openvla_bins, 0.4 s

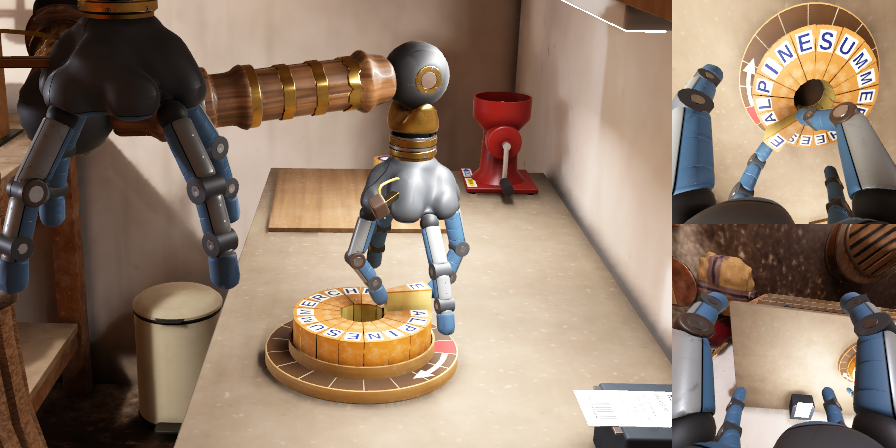R -169 10 804, -1 95 32, 64 -23 73, 195, tips 0 -110 179, 109 0 179, 0 109 179, -109 0 179. L 94 85 1283, -1 95 32, -94 10 -33, 55, tips 0 37 179, 116 0 177, 0 -37 179, -116 0 177. Base. Camera 573, 1 -95 -31

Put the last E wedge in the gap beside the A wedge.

128 128 128 128 128 128 255 128 128 128 128 128 128 128 128 128 128 128 128 127 145 133 127 127 129 53 128 128 128 128 128 128 128 128 128 128 128 128 128 128 128
